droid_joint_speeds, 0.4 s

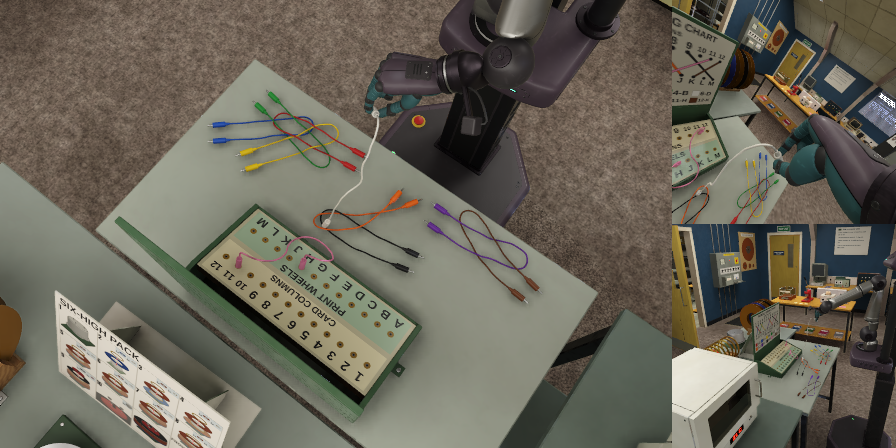R joints -8 -2 12 118 115 -68 -67, 452 -47 1250, 23 -31 -92, 41 -83 38, 1, tips 16 35 124, 16 57 126, 7 45 62, -10 43 56, -22 41 51. Torso joints 791. Base. Camera 908 222 2192, -25 -20 -95, -61 80 -1

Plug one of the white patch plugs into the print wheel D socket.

[0.00, -0.15, 0.04, -0.52, 0.20, -0.54, 0.62, 1.00, 0.000, 0.000, 0.000, 0.000, 0.000, 0.000, 0.000, 0.000, 0.000, 0.000, 0.000, 0.000, 0.000, 0.000, 0.000, 0.000, 0.000, 0.000, 0.000]
